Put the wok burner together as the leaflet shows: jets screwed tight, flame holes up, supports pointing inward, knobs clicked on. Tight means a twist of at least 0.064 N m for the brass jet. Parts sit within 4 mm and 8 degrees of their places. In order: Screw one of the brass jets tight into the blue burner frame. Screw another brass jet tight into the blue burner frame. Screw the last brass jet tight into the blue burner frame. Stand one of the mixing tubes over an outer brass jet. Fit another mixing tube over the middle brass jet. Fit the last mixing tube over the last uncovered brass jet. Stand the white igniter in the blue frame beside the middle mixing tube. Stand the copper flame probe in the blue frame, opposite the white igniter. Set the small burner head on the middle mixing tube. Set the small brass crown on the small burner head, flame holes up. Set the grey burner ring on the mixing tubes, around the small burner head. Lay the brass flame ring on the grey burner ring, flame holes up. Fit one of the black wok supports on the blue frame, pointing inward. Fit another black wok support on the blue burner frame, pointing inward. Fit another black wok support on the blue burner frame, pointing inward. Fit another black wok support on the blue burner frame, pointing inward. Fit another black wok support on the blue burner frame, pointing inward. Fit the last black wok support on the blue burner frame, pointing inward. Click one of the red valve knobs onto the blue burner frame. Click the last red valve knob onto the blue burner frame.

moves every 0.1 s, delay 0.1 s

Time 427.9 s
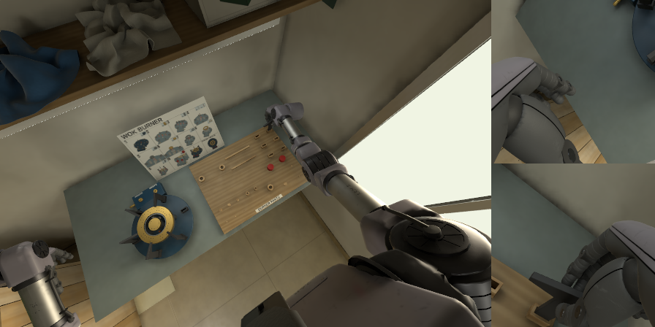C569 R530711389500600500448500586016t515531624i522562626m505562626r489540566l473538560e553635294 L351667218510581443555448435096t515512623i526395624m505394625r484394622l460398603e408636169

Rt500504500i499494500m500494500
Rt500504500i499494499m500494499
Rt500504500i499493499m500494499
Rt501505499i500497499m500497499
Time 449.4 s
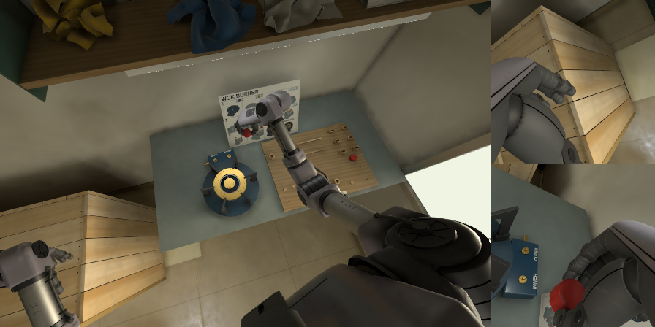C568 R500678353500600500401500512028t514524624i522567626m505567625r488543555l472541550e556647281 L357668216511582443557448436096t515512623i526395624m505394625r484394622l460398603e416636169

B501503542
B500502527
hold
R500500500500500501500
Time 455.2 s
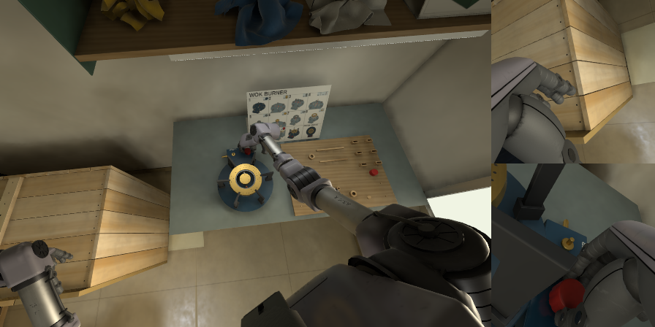C569 R504725355504600499401504515026t513524624i522566625m505565624r488543556l472540551e548641285 L357666220510581443556448435096t515512623i526395624m505394625r484394622l460398603e414635172

hold
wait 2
R500500500500500500500
hold
hold
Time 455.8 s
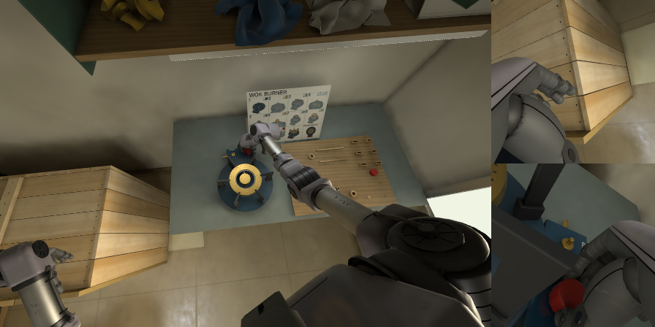C569 R504725355503600499401503515026t513524624i522566625m505565624r488543555l472541550e548641286 L357666220510581443556448435096t515512623i526395624m505394625r484394622l460398603e414635172

hold
Rt508545479i498476491m500481491
R500499500t503523494i499488497m500491497
R501498500500499498500t500499500i500499500m500499500
R501497500i500501500m500501500
R501498500
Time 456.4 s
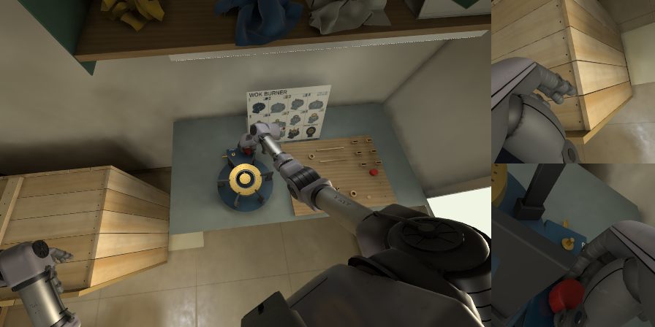C569 R504725355504600499401504514030t513522625i522567626m505566625r488543555l472541550e548641285 L357666220510581443556448435096t515512623i526395624m505394625r484394622l460398603e414635172

Rt500500499i500500499m500501499
Ri500500499m500500499
Rt500495500i500504500m500504500r500499501l500499501
Rt501493500i501509500m500509500r500499505l500499504
Ri501510500m500512500r500498508l500499504
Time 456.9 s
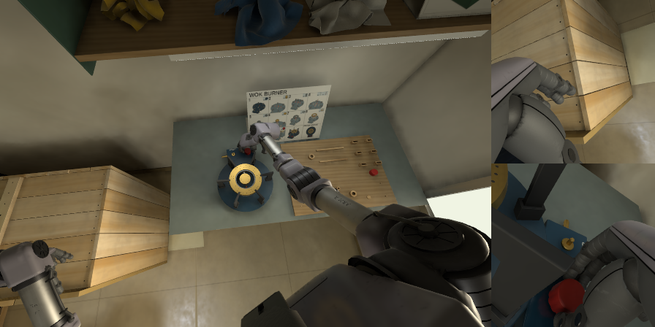C569 R504725355504600499401504514034t513521624i523570625m505569624r488543555l472540551e548641285 L357666220510581443556448435096t515512623i526395624m505394625r484394622l460398603e414635172

Rt501497500i501506500m500507500r500498508l500499504
Rt501500500i500501500l500499504
Rm500499500r500499503l500499504
Rl500499503
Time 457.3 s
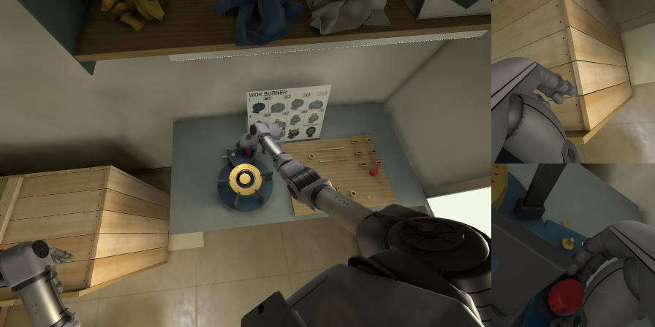C569 R504725355504600499401504514048t515515624i523578625m505579625r489540565l473539557e548641285 L357666220510581443556448435096t515512623i526395624m505394625r484394622l460398603e414635172

Rr500500501l500499502
hold
R500499500
R500493500
R500485500t500499500i500501500m500501500
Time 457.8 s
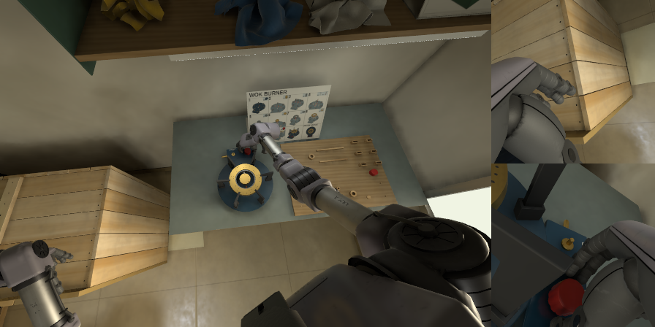C569 R504725355504600499401504514047t515516624i523578625m505578625r489540566l473538559e548641285 L357666220510581443556448435096t515512623i526395624m505394625r484394622l460398603e414635172

R500473500
R500461500
R500449500i500501500
R500443500499500500500
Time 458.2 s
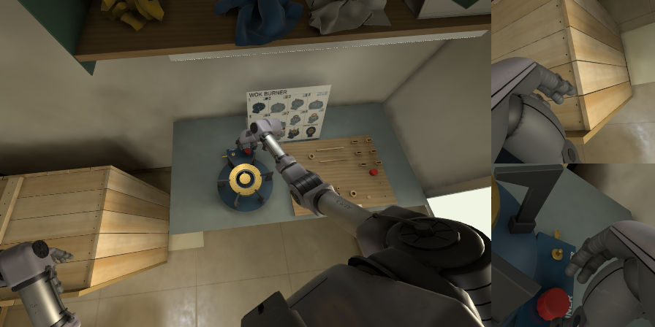C569 R504714355504600499401504514049t515515624i523579625m505579625r489540566l473538559e552645281 L357666220510581443556448435096t515512623i526395624m505394625r484394622l460398603e414635172

R511448499499498500500
R526463497499493501500
R542487494499489501500
R552510494500486502500
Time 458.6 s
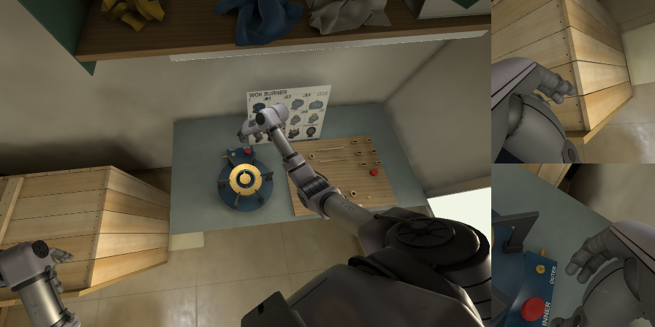C569 R509693354504600500401504510049t515515624i523579625m505579625r489540566l473538559e559646280 L357666220510581443556448435096t515512623i526395624m505394625r484394622l460398603e414635172

R557525493499485502500
R559529493499484502500
R554526493500485502500
R549524494500487501500
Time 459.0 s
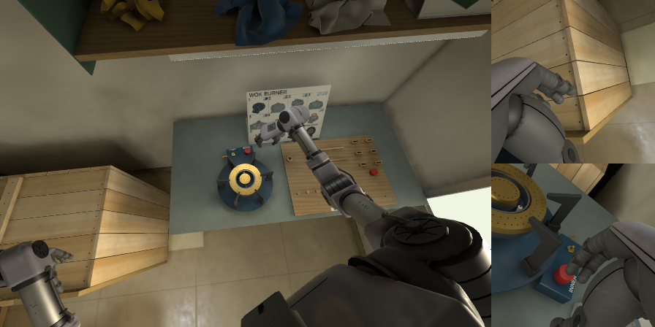C569 R531700351502600500401502489049t515515624i523579625m505579625r489540566l473538559e578644281 L357666220510582443556448435096t515512623i526395624m505394625r484394622l460398603e414635172

R541520495500489501500
R532516496500491501500
R521510497
R508504499499498500500
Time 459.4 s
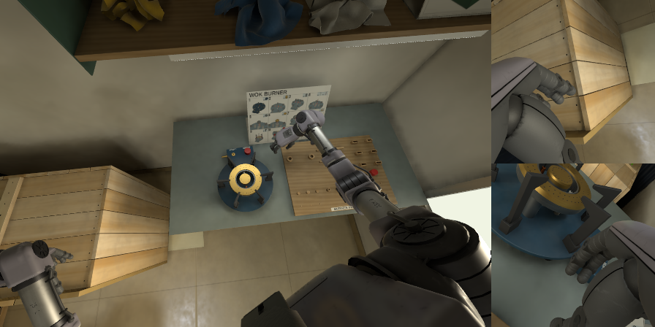C569 R549709349500600500404500473049t515515624i523579625m505579625r489540566l473538559e588641283 L357666220510582443556448435096t515512623i526395624m505394625r484394622l460398603e414635172

R502501500
hold
hold
B498495495
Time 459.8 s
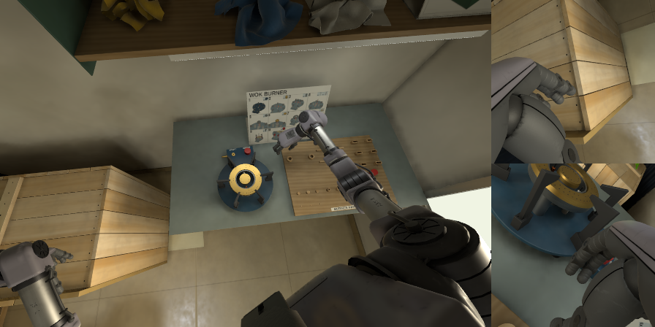C569 R551710349499600500404499471049t515515624i523579625m505579625r489540566l473538559e588640283 L357666220510581443556448435096t515512623i526395624m505394625r484394622l460398603e414635172

B493484484
B487470469
B481458456
B478452450
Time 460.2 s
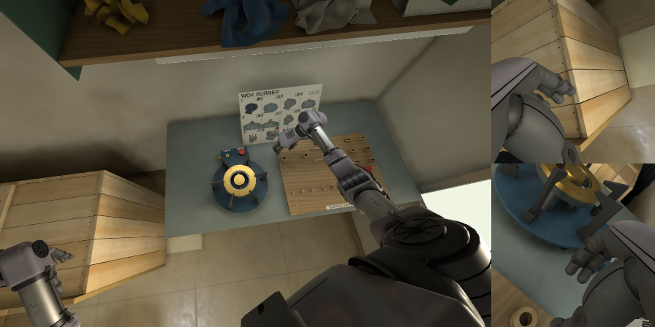C569 R561706348500600500403500475049t515515624i523579625m505579625r489540566l473538559e601636281 L363661228507581442553448433096t515512623i526395624m505394625r484394622l460398603e420630180

B478452450
B480456455
B486468467
B492483483
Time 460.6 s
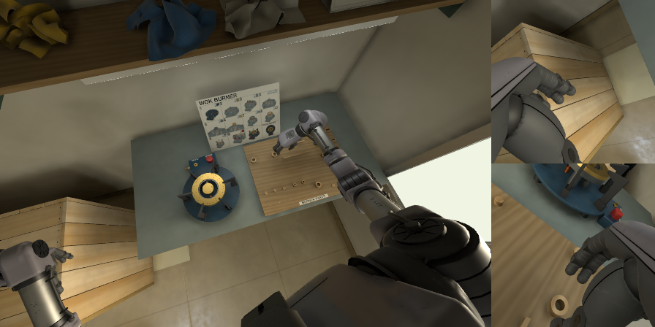C569 R549705350500600500404500473049t515515624i523579625m505579625r489540566l473538559e585636284 L353662225509581443554448434096t515512623i526395624m505394625r484394622l460398603e408630176

B497491490
B497484483
B494468467
B491453454
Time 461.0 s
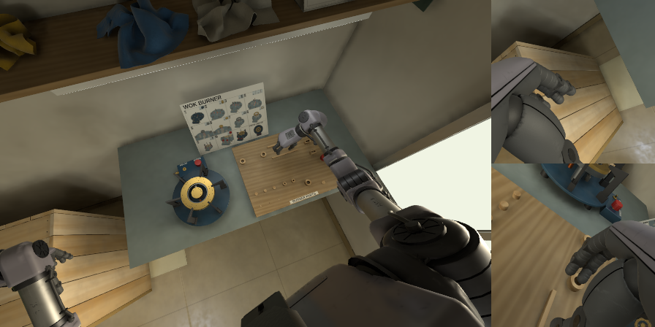C569 R549703344499600499404499473049t515515624i523579625m505579625r489540566l473538559e587633279 L354658219508581442555448435096t515512623i526395624m505394625r484394622l460398603e411628170

B489447448
B489447448
B491455455
B494468468
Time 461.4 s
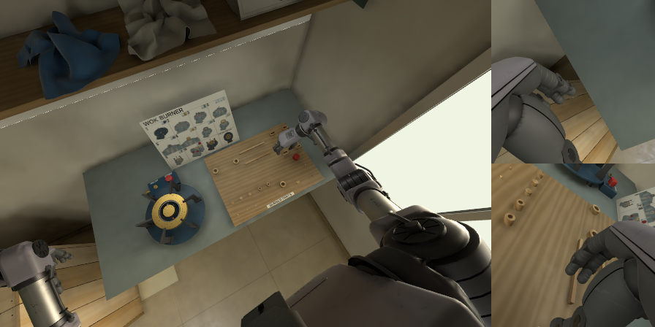C569 R554706350500600500404500473049t515515624i523579625m505579625r489540566l473538559e590637284 L358663226509581443554448434096t515512623i526395624m505394625r484394622l460398603e414632176

B497484484
hold
hold
hold
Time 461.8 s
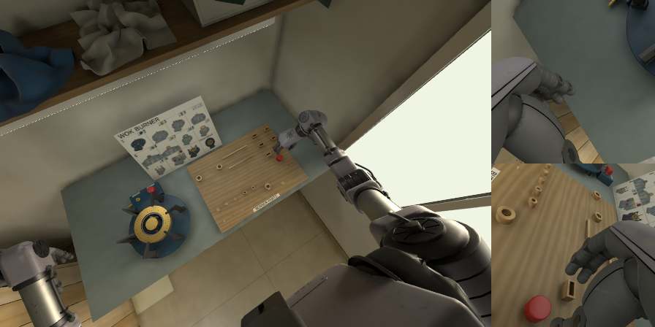C568 R551707349499600500404499472049t515515624i523579625m505579625r489540566l473538559e588637284 L356663222509581443555448435096t515512623i526395624m505394625r484394622l460398603e413632173

hold
hold
hold
R500513499
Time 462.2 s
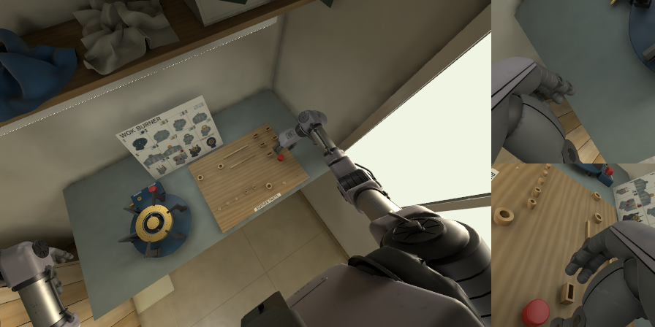C568 R551707349500600500404499472049t515515624i523579625m505579625r489540566l473538559e588637284 L357663222509581443555448435096t515512623i526395624m505394625r484394622l460398603e413632174

R499526498
R498530497
R499524498
R500514499
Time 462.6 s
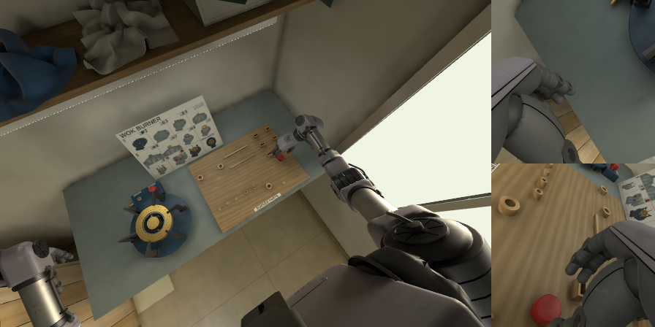C568 R551716349499600499404499472049t515515624i523579625m505579625r489540566l473538559e584638285 L357663222509581443555448435096t515512623i526395624m505394625r484394622l460398603e413632174

hold
hold
hold
R500508500
R501516500
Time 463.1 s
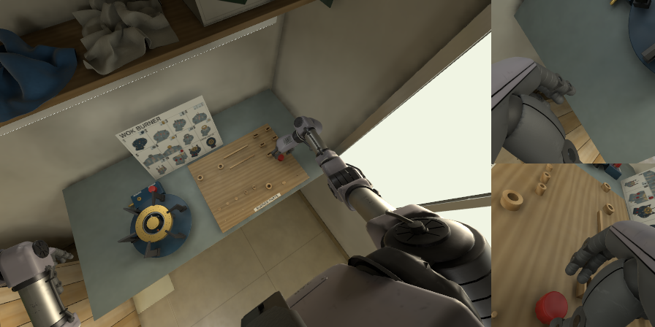C568 R551719348499600500404499472049t515515624i523579625m505579625r489540566l473538559e581638286 L357663222509581443555448435096t515512623i526395624m505394625r484394622l460398603e413632174

R500521500
R500519500
R499514500
R500509500
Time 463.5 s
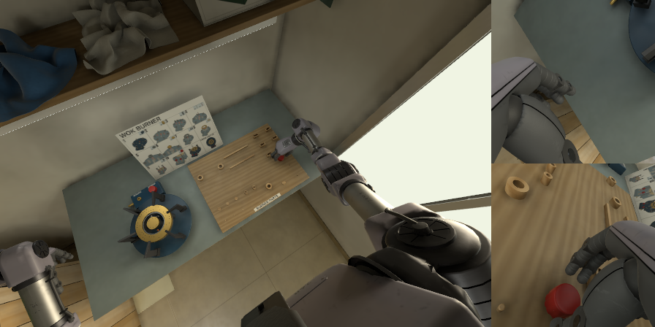C568 R551727348499600499404499472049t515515624i523579625m505579625r489540566l473538559e574635292 L357663223509581443555448435096t515512623i526395624m505394625r484394622l460398603e413632174

hold
hold
hold
Rt500502500i500498500m500499500
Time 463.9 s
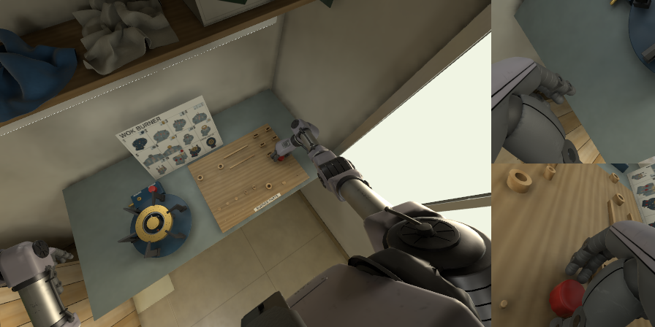C568 R551729348499600500404499472049t515515624i523579625m505579625r489540566l473538559e573634293 L357663222509581443555448435096t515512623i526395624m505394625r484394622l460398603e413632174

Rt500505500i500495500m500496500
hold
Rt500504500i500495500m500496500
Rt500504500i500496500m500496501
Ri500496500m500496501
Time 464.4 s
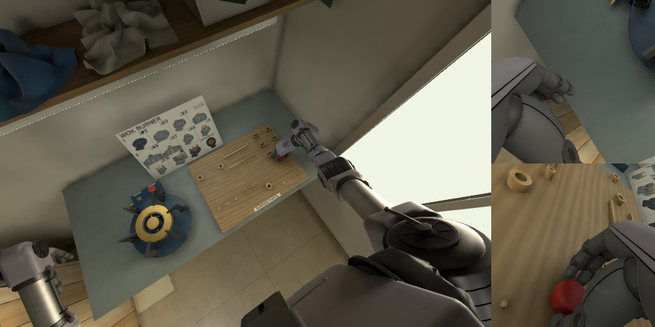C568 R551729348500600500404499472040t515519624i523574625m505575625r489540566l473538559e573634293 L357663222509581443555448435096t515512623i526395624m505394625r484394622l460398603e413632174

Rt500503500i500496500m500496500
Rt500503500i500496500m500495500
Rt500503500i500496500m500495500
Rt500499500i500496500m500495500
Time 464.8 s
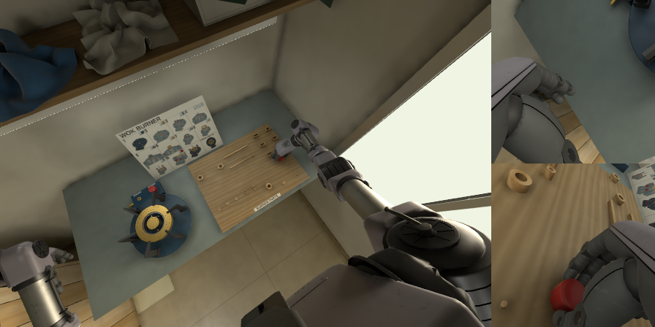C568 R551729348500600500404499472032t515523624i522569625m505570625r489540566l473538559e573634293 L357663222509581443555448435096t515512623i526395624m505394625r484394622l460398603e413632174

Rt500501500i500499500m500499500
Rt501510498i500497499m500497498r500500499l500500499
Rt502519496i500494498m500494497r500500497l500500497
Rt502523494i499491497m500490496
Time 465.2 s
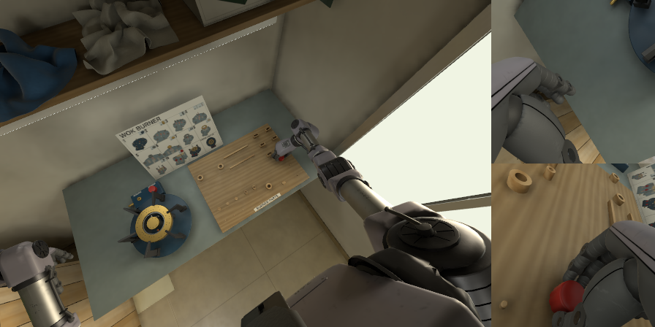C568 R551729348500600500404499472029t515523624i522567625m505568625r489540565l473538559e573634293 L357663222509581443555448435096t515512623i526395624m505394625r484394622l460398603e413632174

Rt501520494r500500497
Rt501520494i499490497m500489496r500500497l500500498
Rt501513497i499493499m500492498l500500498
Rr500500497l500500498
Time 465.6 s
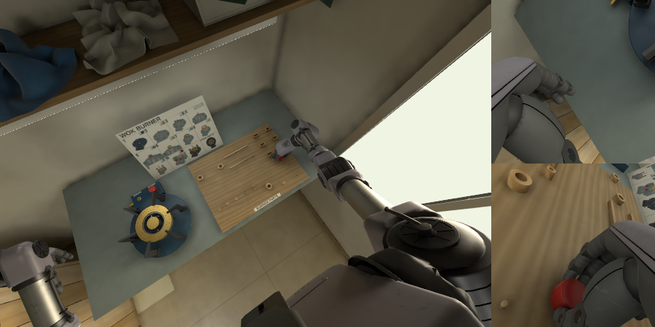C568 R551729348500600500404499472027t515525624i522567625m505568625r489540562l473538556e573634293 L357663222509581443555448435096t515512623i526395624m505394625r484394622l460398603e413632174

Rl500501498
R500499500r500501497l500501498
R500494500
R498487501500501499500t501514497m500492497r500501498l500501498
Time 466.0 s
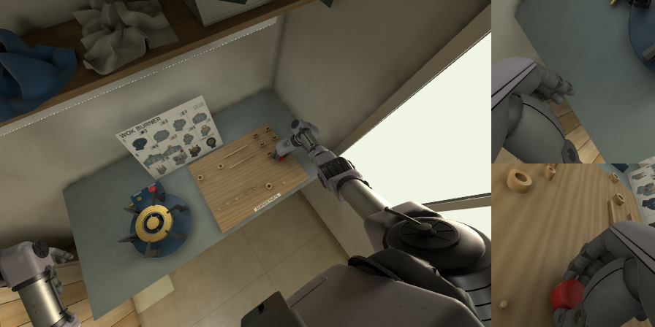C568 R551728348500600500404499472028t515525624i522567625m505568626r489540559l473538553e573634293 L357663223509581443555448435096t515512623i526395624m505394625r484394622l460398603e413632174

R489479502500503499500
R478472503500505500500
R466465505500507501500r500501499l500501499
R459461506500509501500t502517496i499492498m500491497
